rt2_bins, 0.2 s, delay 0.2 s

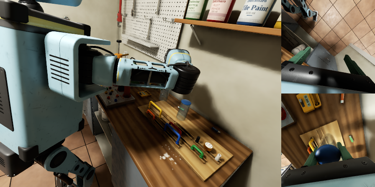R 485 -434 167, 1 0 -100, 75 -66 1, 58. L 253 447 198, 0 -1 -100, 0 100 -1, 110. Base. Camera -287 -562 538, 81 31 -50, 42 -90 12

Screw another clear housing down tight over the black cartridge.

0 129 161 141 128 128 197 154 128 128 128 128 128 128 0 128 128 128
